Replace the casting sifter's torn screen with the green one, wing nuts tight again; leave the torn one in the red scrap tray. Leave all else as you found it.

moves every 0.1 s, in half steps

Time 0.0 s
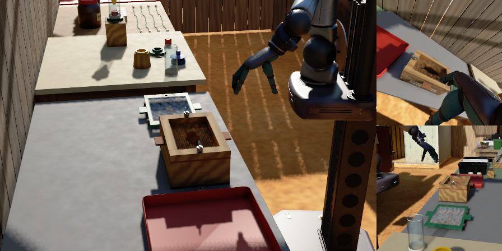C526 R555650631500600500400500505096t515488623i521606624m504606625r487607622l472604602e618557703

R501498503
hold
Re503508503
Re508518506
R501498503e513530510
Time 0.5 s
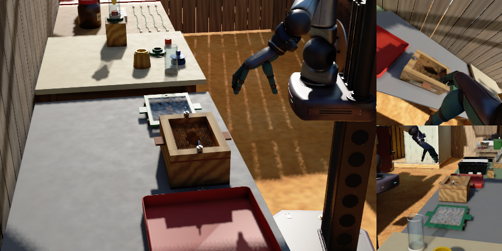C526 R555650632500600500400500505096t515488623i521606624m504606625r487607622l472604602e618558703

Re517538511
Re518544514
Re518550514
Re518554514
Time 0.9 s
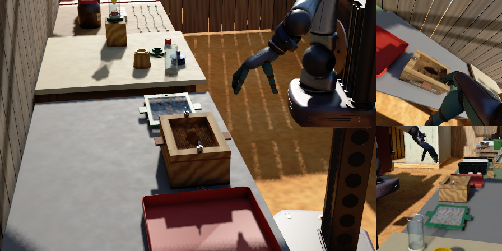C526 R555650631500600500400500505096t515488623i521606624m504606625r487607622l472604602e621564705

Re516554513
Re515552511
Re513546510
Re510540506
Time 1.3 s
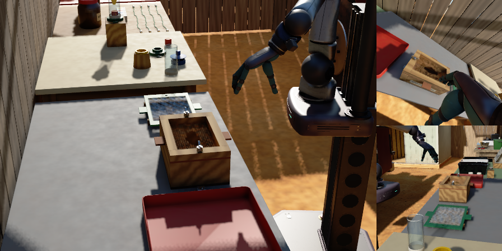C526 R555650631500600500400500505096t515488623i521606624m504606625r487607622l472604602e624573707

R499500502
Re504518502
hold
hold
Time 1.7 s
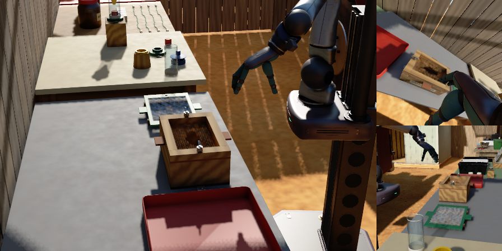C526 R555650631500600500400500505096t515488623i521606624m504606625r487607622l472604602e625576708

R501500503
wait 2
B503503500
B513510500
B524518500
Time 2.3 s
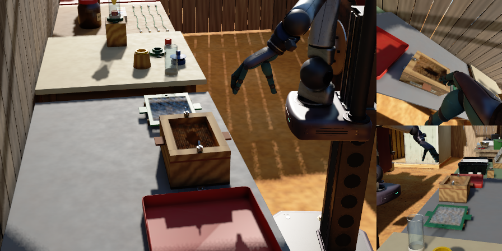C526 R554650631500600500400500505096t515488623i521606624m504606625r487607622l472604602e623577707

B530522500
B526519500
B514511500
hold
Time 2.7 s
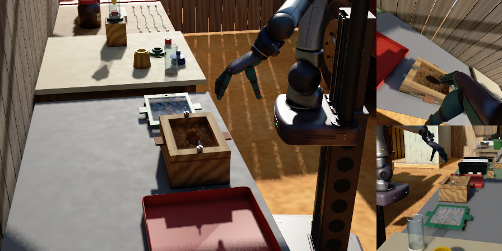C526 R542651622501600500400501505096t515488623i521606624m504606625r487607622l472604602e612577700

hold
hold
hold
hold
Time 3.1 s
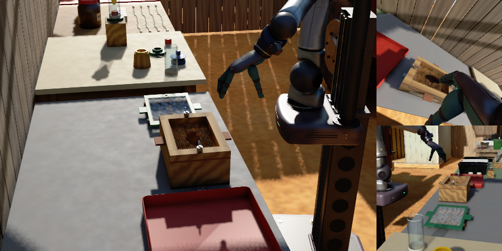C526 R543650623500600500400500505096t515488623i521606624m504606625r487607622l472604602e613577700

hold
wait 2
Rr500499500
Ri501500500m501500500r500482501l500495503
Ri502500500r501452490l503467506
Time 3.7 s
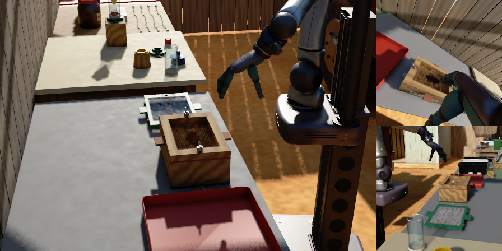C526 R543650623500600500400500505096t515488623i521606624m504606625r487601622l472603603e613577700

Ri502500500m502500500r502439461l507440489
Rr502459450l507445459
Rr501485464l502473455
Rr501498482l501496472
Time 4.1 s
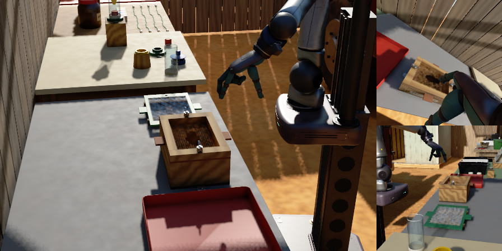C526 R543650623500600500400500505096t515488623i523606624m506606625r490541574l479538570e613577700

Rl500501491
Rr500500495l500501497
R497498501r500500498l500500498
R489496500498502504500
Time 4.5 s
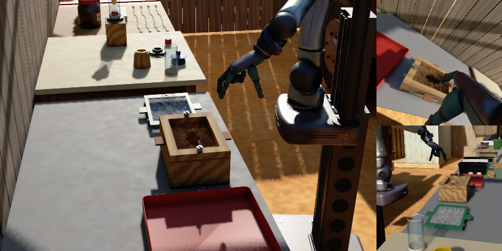C526 R543650623500600500400500505096t515488623i523606624m506606625r490540567l478539561e613577700

R477490499494504508500
R460484499491506516500
R443476496486506523500
R429468495483506530500
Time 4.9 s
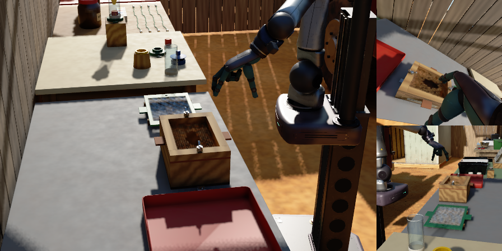C526 R539649623495600497400495507096t515488623i523606624m506606625r490540566l478539560e612577699

R417458492479506535500
R409450491476506538500
R401442490474504541500
R399436487471502544500
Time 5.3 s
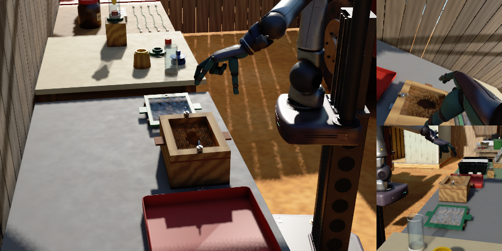C526 R523641620474595485404475512096t515488623i523606624m506606625r490540566l478539560e611576698

R401430483470496546500
R406428481469492544500
R413430480470484542500
R421436476472480536500
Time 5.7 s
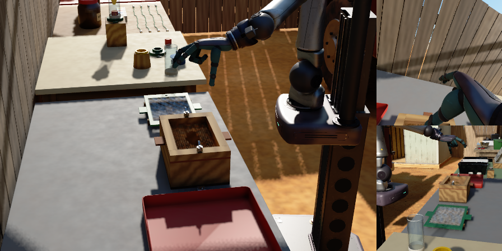C526 R506629616453583470412455515096t515488623i523606624m506606625r490540566l478539560e609576697

R432446476474474531500
R445460475479470524500
R457476478485466515500
R467496484491464507500
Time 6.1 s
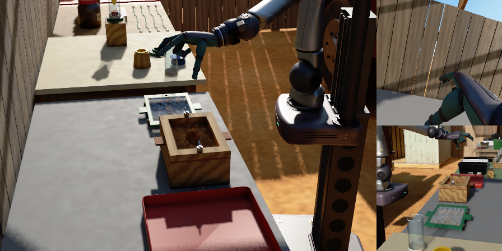C526 R496622611448571453417444508096t515488623i523606624m506606625r490540566l478539560e606576695

R475516492499464497500
R479536504506468490500e482502486
R482554517516472483500
R486568529522476477500
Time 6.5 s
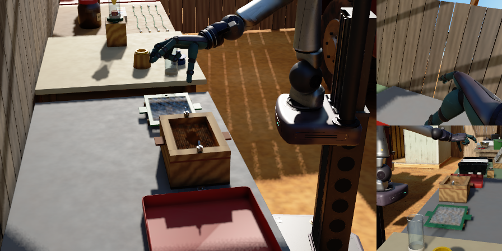C526 R492626610460573445415447491096t515488623i523606624m506606625r490540566l478539560e603577693

R487578547528482473500e477502488
R486584561534488471500e476502490
R485586578538496470500e476502490
R484586591541502469500e476502490
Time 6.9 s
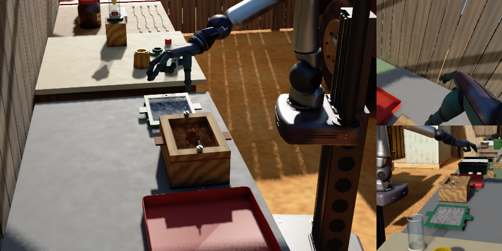C526 R490640619477587456410463476096t515488623i523606624m506606625r490540566l478539560e599577691

R486582598540506471500e478504491
R487574605539510473500e478504491
R487564605538514475500e480504492
R491552602537516478500e481502492
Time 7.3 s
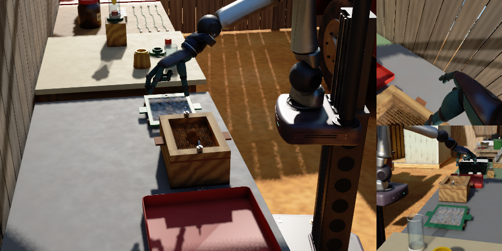C526 R488653635490597476405484475096t515488623i523606624m506606625r490540566l478539560e595578690

R491542596534516481500
R495534586529514486500
R496524574524512488500
R498516558520510493500
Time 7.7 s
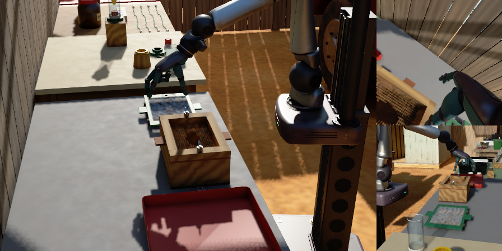C526 R487659650498600494402496481096t515488623i523606624m506606625r490540566l478539560e593578689

R499510540513508495500
R500506526
hold
hold
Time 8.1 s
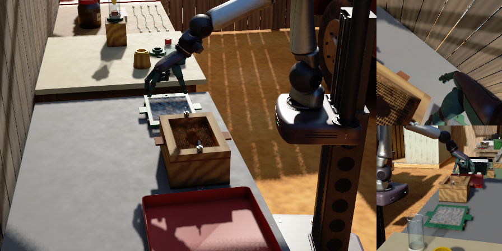C526 R487661655500600499401500484096t515488623i523606624m506606625r490540566l478539560e592578688

R503498503502500501500
hold
hold
R504510502500500500500t500505501i500492501m500494500
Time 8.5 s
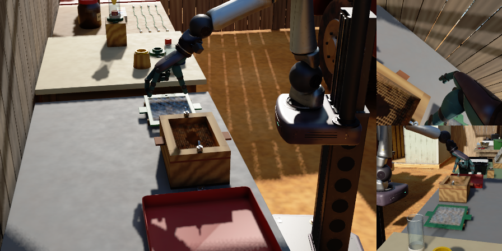C526 R487661655500600500401500484096t515488623i523606624m506606625r490540566l478539560e592578688

R504524502t500512501i500485501m500488500
R504542502t500512501i500486500m500488500
R504550502t500513500i501489500m500488500
R503550503t500511500i501495500m500489500
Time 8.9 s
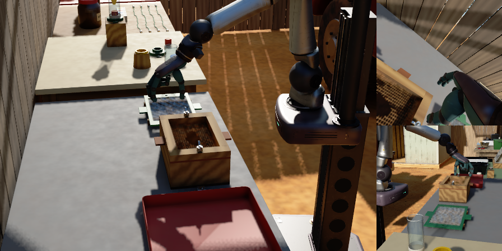C526 R487665655500600500401500484077t515500624i523590625m506594625r490540566l478539560e591578687

R503542503t500505500i500496500m500495500
R503526503i500499500m501500500
Rt500509500i499495500m500497500r500501499l501501499
R504502502t500501500i500499500m500499500r500501500l501500500
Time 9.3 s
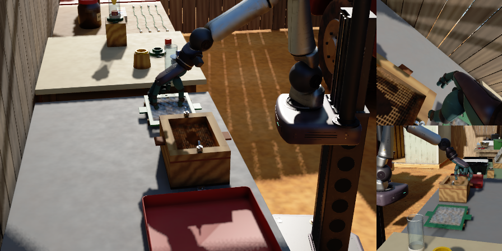C526 R487672656500600500401500484064t515508624i524585625m507587625r490540566l478539560e589579686

Rt500510499i500495500m500494499r500500499l500500499
Rt500497500i500501500m500499500r500500501l500500501
Ri500502500
hold
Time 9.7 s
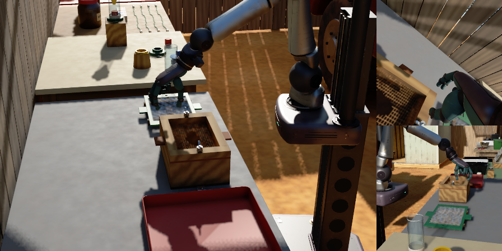C526 R487672655500600500401500484057t515511624i524583625m506584625r490540566l479539560e589579686

Rt500498500
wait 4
R505496504
hold
hold
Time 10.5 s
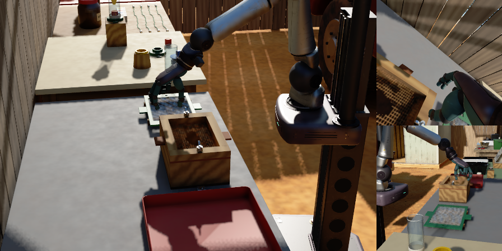C526 R487672656500600500401500484060t515509624i524584625m506584625r490540567l479539560e589579687

R503498503
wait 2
R501514503
R501530503
R501544503
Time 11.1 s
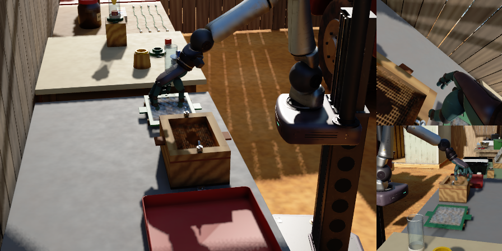C526 R487673656500600500401500484060t515509624i524584625m506584625r490540567l479539560e588579686

R503544503
R505532493
R509516484
R523504475
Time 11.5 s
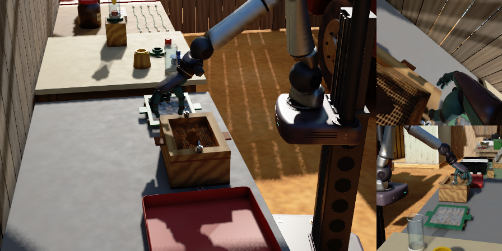C526 R488679655500600500401500485060t515509624i524584625m506584625r490540567l479539560e586580684

R538500475
R551498486
R554498505
R548500524
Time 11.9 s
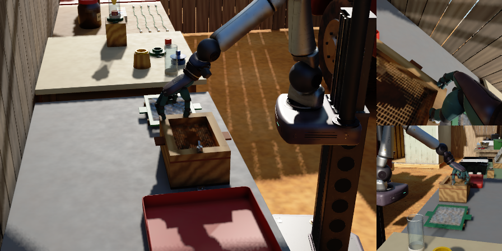C526 R494679652500600500401500484057t515512624i524584625m506584625r490540567l479539560e590579684

R535500542t500496500
R513498553
R494498556t498496500
R475498546
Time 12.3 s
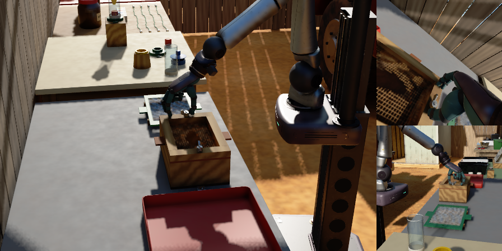C526 R497679659500600500401500485060t518509625i524584625m506584625r490540567l479539560e594578688

R457498532500500500500
R448498507t496500499
R448498485t497502499
R463498463t498504500
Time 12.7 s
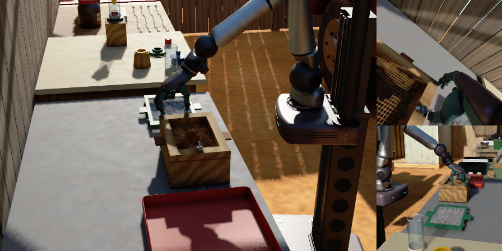C526 R491679662500600500401500485065t515504624i524584625m506584625r490540567l479539560e588579687

R481498451t499506500
R507498447t501507500
R529496451t503507501
R548498468t504506501
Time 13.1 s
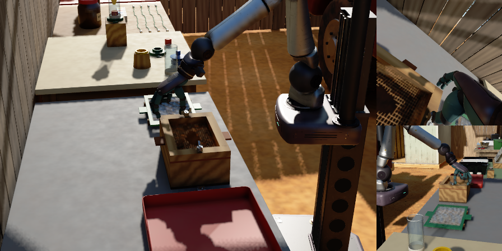C526 R489679654500600500401500484061t510509624i524584625m506584625r490540567l479539560e587580684

R557498489t506504501
R556498512t507501501
R547500534t507497500
R527500550t504495500
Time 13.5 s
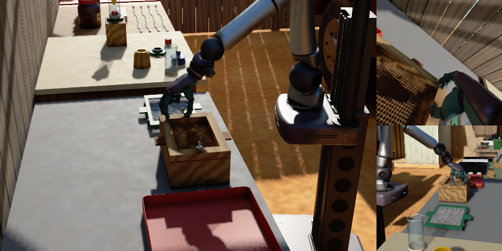C526 R496679653500600500401500484053t516516625i524584625m506584625r490540567l479539560e593578685

R505500556t500494500
R481500551t498494500
R466498540t495494500
R453498520t494496500
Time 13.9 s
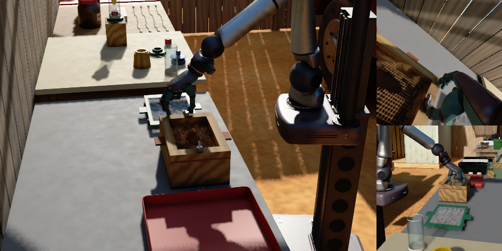C526 R496679661500600500401500485062t520508625i524584625m506584625r490540567l479539560e593578688

R447498498t493499500
R455498473t494502500
R468498457t496505500
R493496448t498506500
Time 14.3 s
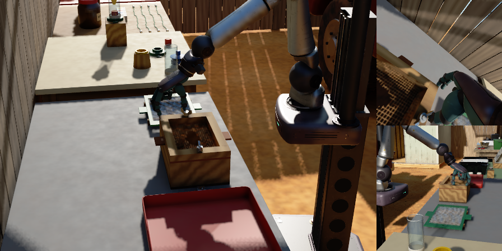C526 R488679659500600500401500485066t512504624i524584625m506584625r490540567l479539560e587580685

R517498449t501507500
R540498460t504507500
R553498476t506506500
R556498501t508503500
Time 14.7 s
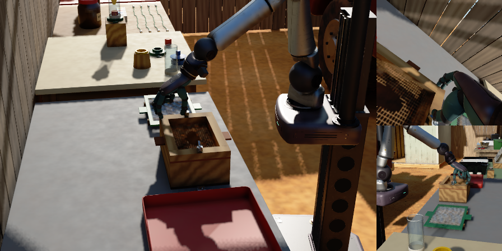C526 R491679652500600500401500484055t509514623i524584625m506584625r490540567l479539560e589579683

R551500523t508498501
R537500537t507494501
R521500539t503493501
R508498529t500494500
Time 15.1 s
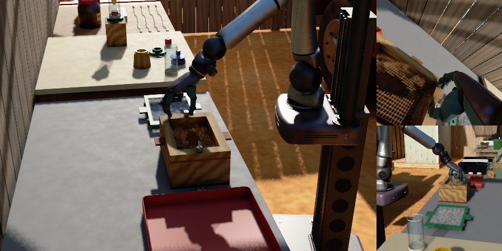C526 R498679656500600500401500485056t520513625i524584625m506584625r490540567l479539560e594578686

Rt498494500
Rt496495500
Rt495496500
Rt494497499
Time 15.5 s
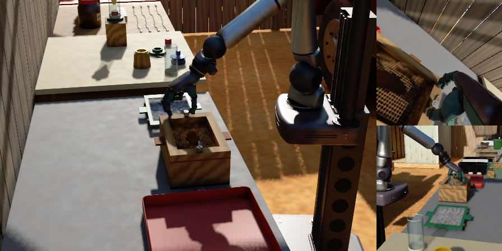C526 R498679657500600500401500485061t519508625i524584625m506584625r490540567l479539560e594578687

Rt494498499
Rt494499499
Rt495500500
R501498507t496501500
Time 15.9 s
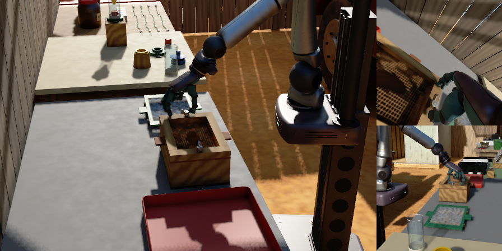C526 R498679657500600500401500485062t515507624i524584625m506584625r490540567l479539560e595578687

R500498515
R492498525t497501500
R478498532t497501500
R463498528t497502500
